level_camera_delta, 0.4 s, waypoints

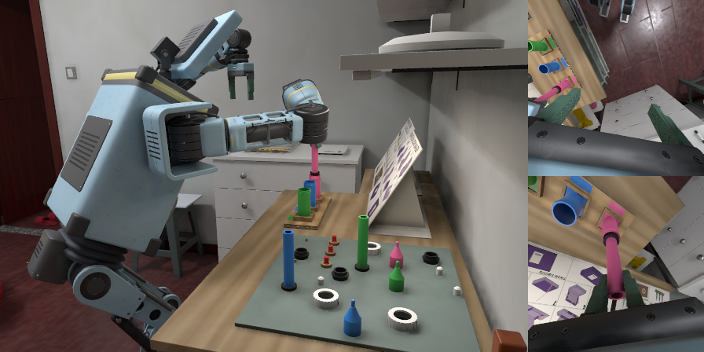R 180 247 1457, 36 91 19, -48 0 88, 23. L -88 74 1560, 0 100 0, -60 0 80, 110. Base. Camera 476, -1 24 97, 100 3 0

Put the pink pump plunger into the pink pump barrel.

R500510500500500500477 B500500500
